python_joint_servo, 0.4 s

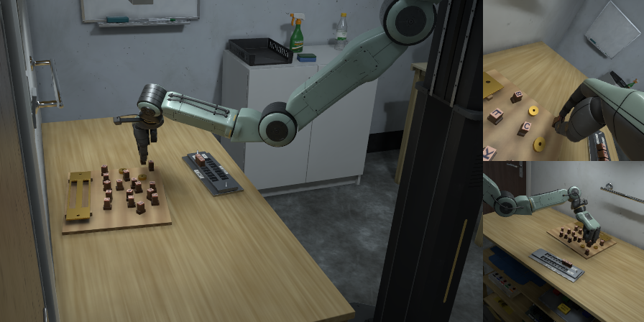R joints 23 38 65 -37 -84 62, 670 -384 76, -1 -7 -100, 3 -100 7, 1, tips 20 42 148, 22 72 150, 8 52 82, -13 49 72. Torso joints 623. Base. Camera 795 1110 774, -26 -86 -43, -96 26 4
arm.servo_j([0.408, 0.660, 1.130, -0.646, -1.471, 1.087])
arm.gripper.move(0.001)
arm.move_thumb(0.020, 0.042, 0.148)
arm.move_index(0.022, 0.072, 0.150)
arm.move_middle(0.008, 0.052, 0.082)
arm.move_ring(-0.013, 0.049, 0.072)
torso.move(0.623)
base.move(0.000, 0.000, 0.000)

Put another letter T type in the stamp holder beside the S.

arm.servo_j([0.477, 0.461, 1.510, -0.490, -1.397, 0.625])
arm.gripper.move(0.000)
arm.move_thumb(0.020, 0.048, 0.146)
arm.move_index(0.022, 0.065, 0.148)
arm.move_middle(0.008, 0.052, 0.077)
arm.move_ring(-0.013, 0.050, 0.068)
